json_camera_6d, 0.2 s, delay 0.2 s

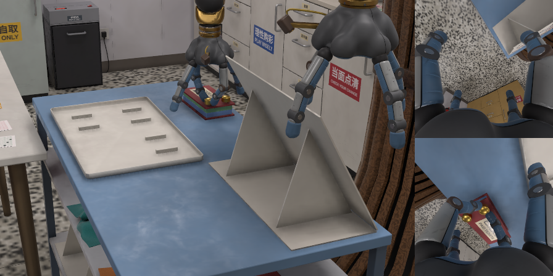R 5 -111 1911, -1 92 38, -63 -30 72, 18, tips 0 -19 176, 122 0 175, 1 18 176, -116 0 176. L 229 -37 1107, 0 92 38, -50 -33 80, 195, tips 0 110 179, 110 0 179, 0 -110 179, -110 0 179. Base. Camera 689, 1 -92 -38
{"right": {"position": [0.005, -0.111, 1.911], "rotation": [-0.777, 0.237, -0.584, -0.630, -0.302, 0.715], "gripper": 0.018, "thumb": [0.000, -0.019, 0.176], "index": [0.122, 0.000, 0.175], "middle": [0.001, 0.018, 0.176], "ring": [-0.116, 0.000, 0.176]}, "left": {"position": [0.229, -0.037, 1.107], "rotation": [-0.866, 0.190, -0.462, -0.499, -0.334, 0.799], "gripper": 0.195, "thumb": [0.000, 0.110, 0.179], "index": [0.110, 0.000, 0.179], "middle": [0.000, -0.110, 0.179], "ring": [-0.110, 0.000, 0.179]}, "base": [0.000, 0.000, 0.000]}

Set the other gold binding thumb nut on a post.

{"right": {"position": [0.005, -0.112, 1.912], "rotation": [-0.777, 0.237, -0.583, -0.630, -0.304, 0.715], "gripper": 0.023, "thumb": [0.000, -0.022, 0.177], "index": [0.122, 0.000, 0.175], "middle": [0.001, 0.021, 0.176], "ring": [-0.116, 0.000, 0.176]}, "left": {"position": [0.229, -0.037, 1.107], "rotation": [-0.866, 0.189, -0.462, -0.499, -0.335, 0.799], "gripper": 0.195, "thumb": [0.000, 0.110, 0.179], "index": [0.110, 0.000, 0.179], "middle": [0.000, -0.110, 0.179], "ring": [-0.110, 0.000, 0.179]}, "base": [0.000, 0.000, 0.000]}
